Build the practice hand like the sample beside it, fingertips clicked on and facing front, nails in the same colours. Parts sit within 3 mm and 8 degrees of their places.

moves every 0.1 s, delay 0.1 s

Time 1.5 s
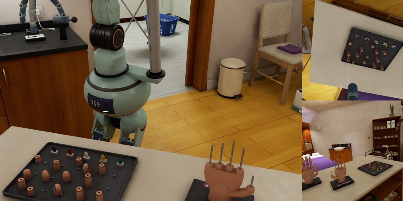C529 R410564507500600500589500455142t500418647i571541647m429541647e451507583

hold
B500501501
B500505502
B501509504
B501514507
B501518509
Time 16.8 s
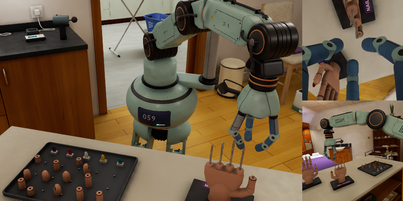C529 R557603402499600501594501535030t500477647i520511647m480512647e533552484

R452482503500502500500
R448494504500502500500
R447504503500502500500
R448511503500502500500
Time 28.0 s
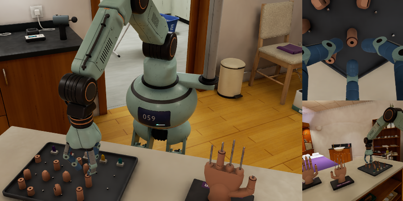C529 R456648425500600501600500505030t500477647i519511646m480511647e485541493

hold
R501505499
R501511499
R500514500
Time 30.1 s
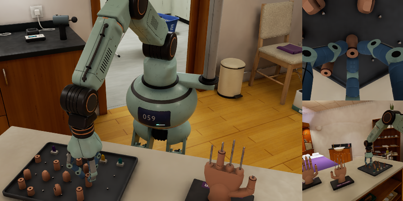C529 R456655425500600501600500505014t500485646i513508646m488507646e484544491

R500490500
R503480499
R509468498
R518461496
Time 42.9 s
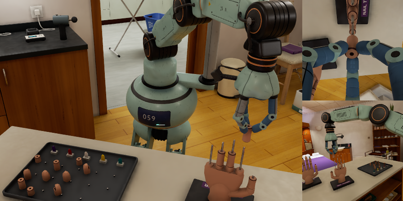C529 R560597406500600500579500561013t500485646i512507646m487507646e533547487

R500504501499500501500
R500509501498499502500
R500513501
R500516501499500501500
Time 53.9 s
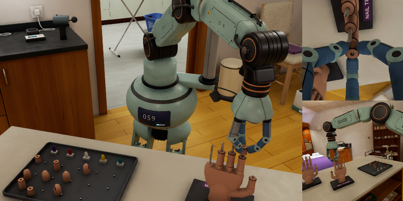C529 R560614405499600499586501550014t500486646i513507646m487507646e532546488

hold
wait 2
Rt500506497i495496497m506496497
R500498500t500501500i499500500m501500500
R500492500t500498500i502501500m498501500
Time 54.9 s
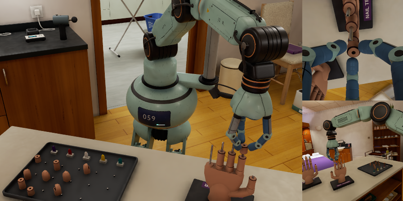C529 R557607406499600499586501550025t500480647i517510646m482510646e530544489

R456484503501503500500
R448492504501503500500
R446499504500503500500
R446504505500503500500
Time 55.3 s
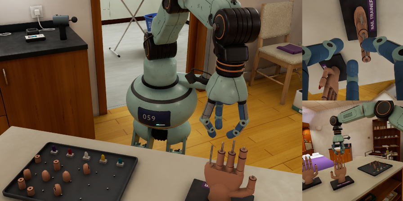C529 R538601407499600500588501547030t500477647i520511647m480511647e520537493

R446507505500503500500
R447509504500503500500
R447511504500503500500
R447513504500503500500
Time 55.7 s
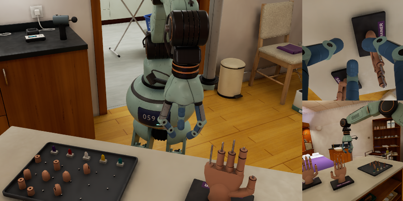C529 R515604409500600499590500543030t500477647i520511647m480511647e510534495

R448514504501503501500
R448515504501503501500
R448516504500503500500
R448517504500503500500
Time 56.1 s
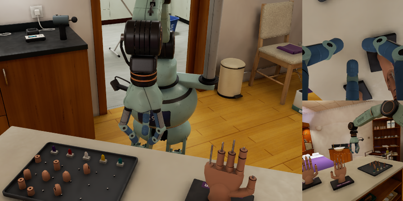C529 R492611410500600500592500538030t500477647i520511647m480511647e501535495

R449517504500503501500
R450518504500503501500
R450520504500503500500
R450520504500503500500
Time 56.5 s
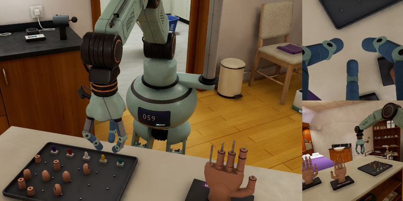C529 R470618412500600501594499534030t500477647i520511647m480511647e491539493

R450521504500503501500
R450522504500503501500
R452523504500503500500
R452525504500503500500
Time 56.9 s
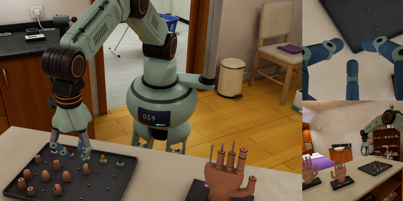C529 R446629414501600501596499530030t500477647i520511647m480511647e481547490

R452526503500503501500
R453527503500503501500
R456529504499503500500
R462531503499503500500
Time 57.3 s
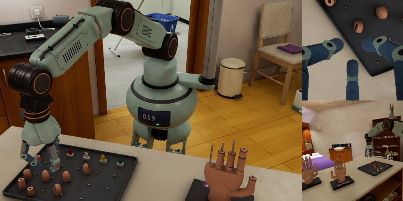C529 R428639415501600501597499526030t500477647i520511647m480511647e469561487

R467532503500503501500
R479526502
R490517501
R497508500
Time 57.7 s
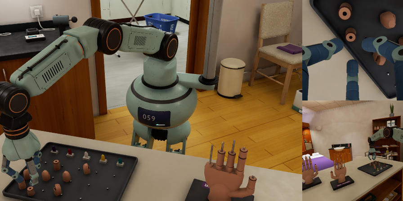C529 R416651416501600501597499523030t500477647i520511647m480511647e463572486

R500503500
hold
hold
R501505500
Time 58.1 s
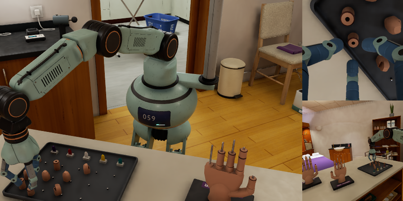C529 R416653416500600501597499523030t500477647i520511647m480511647e463572486

R501510500
R501513500
R500513500
R500511500
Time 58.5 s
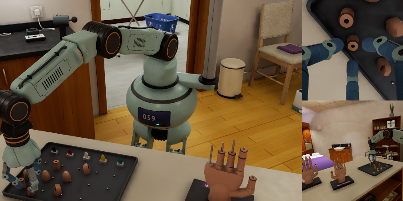C529 R416657416500600501597499523030t500477647i520511647m480511647e463574485

R500509500
R500505500
hold
hold
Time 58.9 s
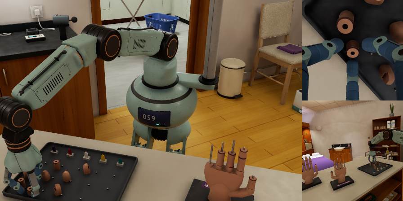C529 R416660416500600501597500523030t500477647i520511647m480511647e463575485

Rt500505500i495497500m505497500
hold
Rt500505500i495497500m505497500
Rt500505500i495497500m505497500
Rt500505500i495497500m505497500
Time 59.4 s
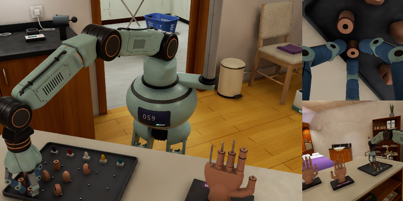C529 R416660416500600501597500523018t500483647i515508647m485508647e463575485

Rt500505500i495497500m505497500
Rt500503498i495498497m505497497
Rt500507496i490495494m510495494
Rt500511494i486492491m515492491
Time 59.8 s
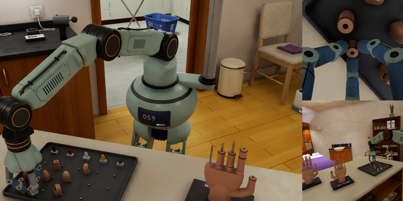C529 R416660416500600501597500523015t500484647i513508647m487507647e463575485

hold
R500499500m513492492
R500493500
R501485500500501499500
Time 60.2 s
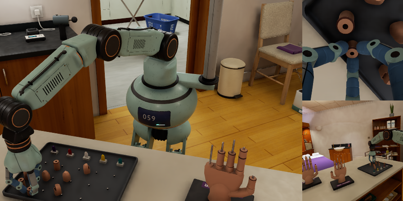C529 R416659416500600501597499523013t500485646i512507646m488507646e463574485

R509474500
R518466499500501500500
R531461498500502500500
R541464498500502500500
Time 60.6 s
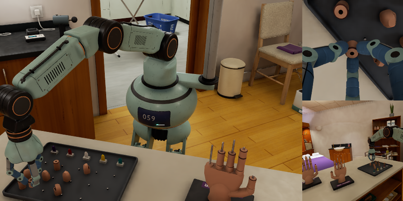C529 R421647416501600500598499521013t500485646i512507646m488507646e468563487

R546468498500502500500
R548472498500503500500
R550475497i488491493
R552476497501502499500
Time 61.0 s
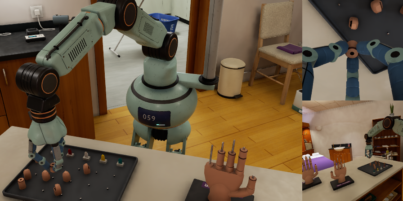C529 R444633415500600500599500517013t500485646i512507646m488507646e480547490

R552477497501503499500
R552479497500503500500
R553480497500502500500
R552481497501502499500
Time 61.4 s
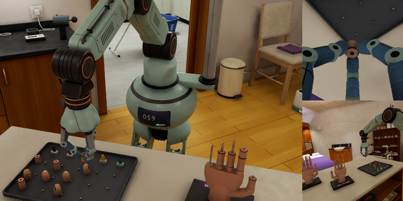C529 R467623414500600500599500513013t500485646i513507646m488507646e491538494

R553481497501503499500m511491493
R554482497500503499500
R554483497500502500500
R554484497500502500500
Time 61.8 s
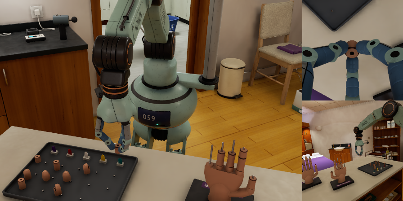C529 R487616413500600500600500510014t500485647i513507646m487507646e501534496

R554485497500503499500
R553485497500503499500
R554485497500502500500
R554487497500502500500
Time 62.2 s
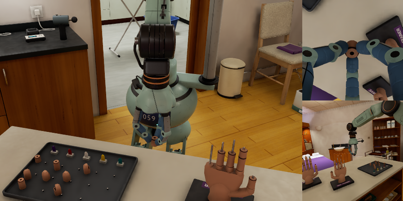C529 R511610412500600500600500506014t500485647i513507646m487507646e511532497

R554488497500503499500
R555488497
R553489497500502499500
R547492498500502500500
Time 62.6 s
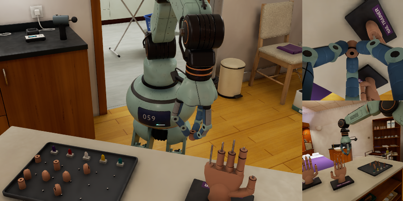C529 R535604411500600500600500502014t500485647i513507646m487507646e520534495

R535496498
R522499499
R510501500
R502500500500501499500
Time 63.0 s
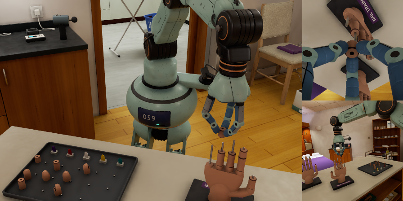C529 R548603410499600500600501501014t500485647i513507646m487507646e525537494

hold
hold
R500504500501499501500
R501507500502499503500
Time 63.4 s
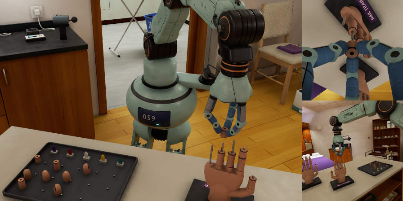C529 R548603410500600500600500500014t500485647i513507646m487507646e525537493

R501511500
R500514500
R499517500
R500519500
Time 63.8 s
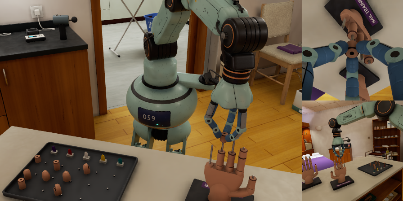C529 R548609410498600502600502501014t500485647i513507646m487507646e526539492

R500517500
R500512500
R500506501
R500502500t500511494i489491493m511491494
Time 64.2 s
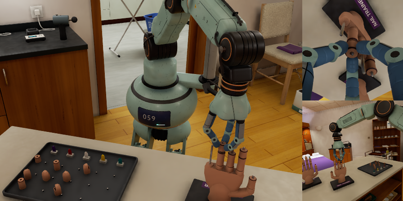C529 R548614410498600502600502501014t500485647i513507646m487507646e526539492

hold
hold
Rt500509496i492493495m508494495
R500498500t500503499i497498499m503498499
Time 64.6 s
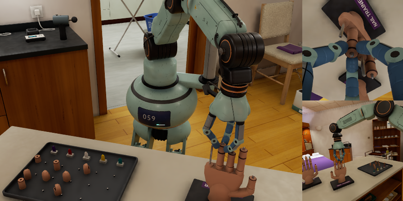C529 R548615410498600502600502501014t500484646i513507646m487507647e526539491

R500492500t500499500i501501500m499501500
R499485500t500497500i503502500m497502500
R497484501t500495500i504502500m496502500
R492487502t500493500i507504500m493504500
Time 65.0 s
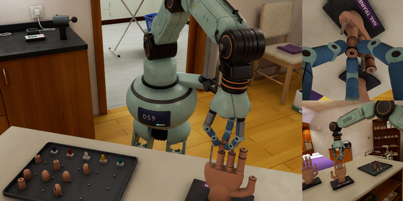C529 R548610410498600502600502501019t500482647i515508647m485508647e526538492

R480493506t500496500i505503500m495503500
R466500510
R455505513m499501500
R448507514
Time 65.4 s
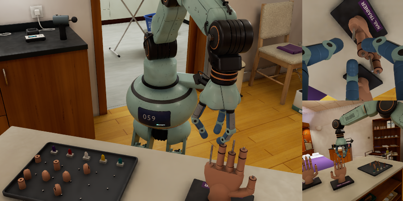C529 R534609414498600502600502501030t500477647i520511647m480511647e519533497

R446509515500499500500
R447511515
R447512515
R447512515500500500500
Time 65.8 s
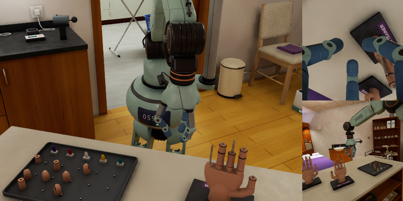C529 R514613419498600502600502502030t500477647i520511647m480511647e510527502

R447513515500499500500
R447513515500499500500
R448514514
R447515514
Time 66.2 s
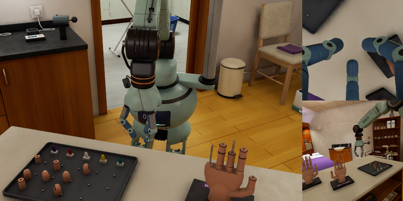C529 R491619426499600501600501503030t500477647i520511647m480511647e501526505

R447516515500499500500
R448516515
R449517515
R449518514
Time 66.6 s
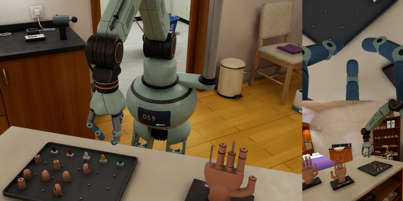C529 R468626432500600501600500504030t500477647i520511647m480511647e492527506

R449519514
R450521514500499500500
R450523514
R452526513
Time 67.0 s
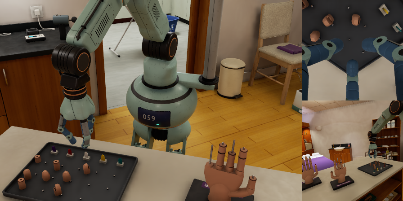C529 R443636439501600501600499505030t500477647i520511647m480511647e482533504

R458528512
R465530511499499501500
R477526507
R490518503
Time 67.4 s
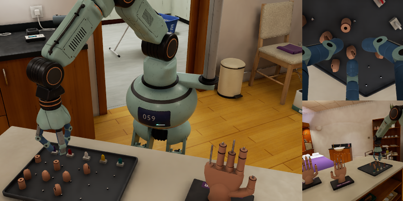C529 R429647443501600501600499506030t500477647i520511647m480511647e472540501

R497509500500500500500
hold
hold
hold
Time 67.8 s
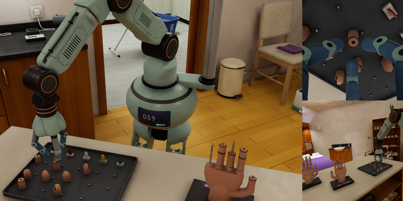C529 R427650443501600501600499506030t500477647i520511647m480511647e471541500

R501505501
R502511501
R501514501
R500513500
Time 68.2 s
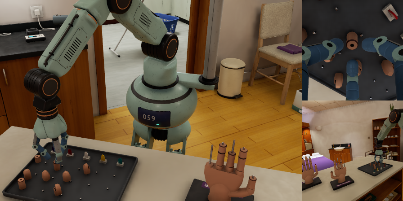C529 R428654443501600501600499506030t500477647i520511647m480511647e471542499

R500512500
R500509500
R500504500
R500501500
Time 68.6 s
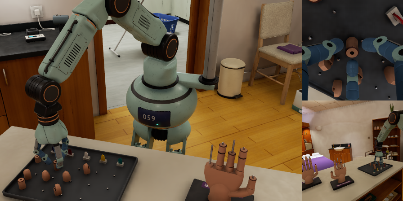C529 R428658443501600501600499506030t500477647i520511647m480511647e470544498

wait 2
Rt500505500i495498500m505497500
hold
Rt500505500i495497500m505497500
Rt500505500i495497500m506497500
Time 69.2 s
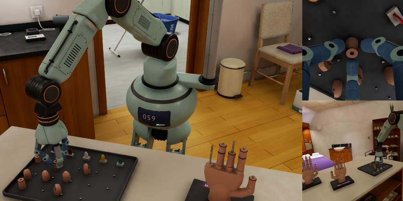C529 R428658443501600500600499506022t500481647i517510647m483509647e470544498

Rt500505500i496497500m505497500
Rt500505500i495497500m506497500
Rt500502499i496498498m505498498
Rt500506496i491495494m510495494
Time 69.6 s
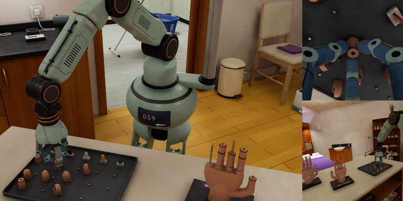C529 R428658443501600500600499506016t500485648i514508648m487508648e470544498

R500501500t500510494i486492491m514492490
Rt500511494m514492491
R500496500t500510495
R500490500i486492492
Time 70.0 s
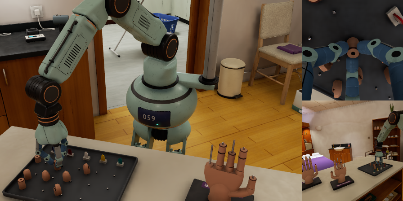C529 R428658443501600501600499506013t500485646i513508646m488506646e470544499

R504480499
R512468496
R523462493
R534461491
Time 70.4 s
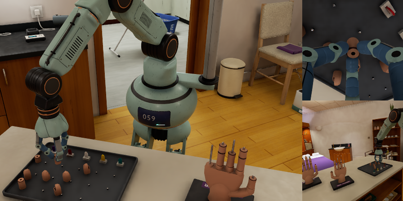C529 R433645442500600500600500505013t500485646i513508646m488506646e475537502

R541464488501499500500
R545468487
R547472486500499500500
R548474486
